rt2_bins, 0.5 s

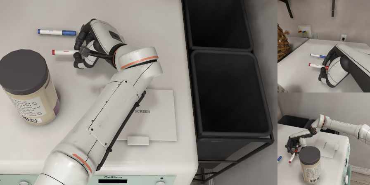R 857 -122 45, 4 60 -80, 100 4 7, 0, tips 24 49 155, 26 79 157, 9 63 94, -14 59 84, -31 57 76. Camera 368 -252 779, 45 -7 -89, 4 -99 10

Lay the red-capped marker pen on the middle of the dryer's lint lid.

0 85 74 138 128 127 80 255 128 129 127 128 127 128 128 128 128 128 128 128 128 128 128
